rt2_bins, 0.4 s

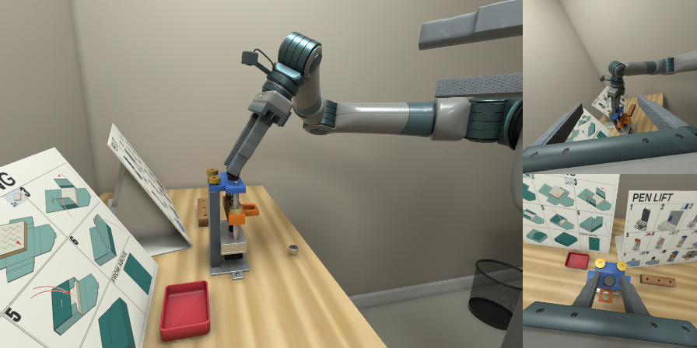R 736 -277 222, 51 -3 -86, -6 -100 0, 46. L 532 -15 405, 52 -85 -7, -82 -47 -32, 128. Base. Camera 836 242 358, -29 -92 -28, -96 29 4

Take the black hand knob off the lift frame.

0 128 128 128 129 128 128 230 128 128 128 128 128 128 0 128 128 128
